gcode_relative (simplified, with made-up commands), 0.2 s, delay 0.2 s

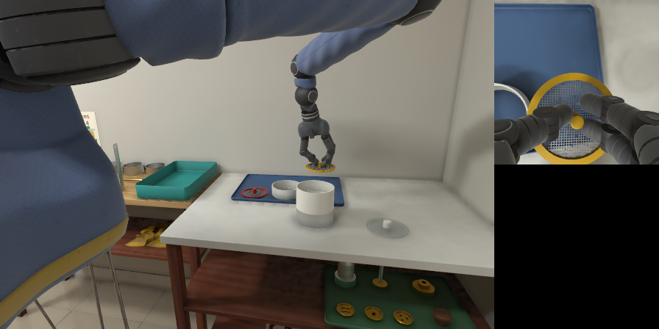R 924 -328 151, 30 -13 -94, 5 -99 16, 7, tips 0 -15 176, 15 12 177, -15 16 178. Base. Camera -154 -566 461, 86 43 -28, 44 -90 -4

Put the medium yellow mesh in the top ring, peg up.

G91 G1 X-42.3 Y-6.1 Z8.0 A-0.2 B0.3 C-0.9 S0.0
M100 (index) 0.0 -1.2 0.0
M100 (middle) 0.0 -1.0 -0.6
